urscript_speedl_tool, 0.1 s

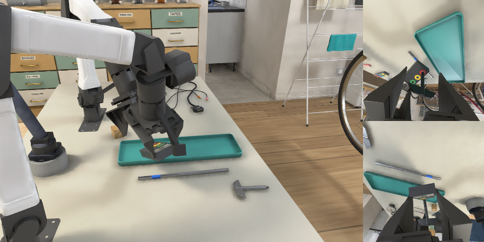R -44 358 556, -5 92 38, -82 18 -54, 54. L -135 362 672, 39 87 -29, 51 5 86, 75. Camera 477, 0 46 89, 100 0 0

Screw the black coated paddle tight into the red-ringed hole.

speedl(in_tool([0.000, 0.000, 0.000, 0.00, 0.00, 0.00]), a=5) # right
rq_move(107) # right
speedl(in_tool([-0.010, -0.094, 0.000, 0.00, 0.00, -2.16]), a=5) # left
rq_move(59) # left
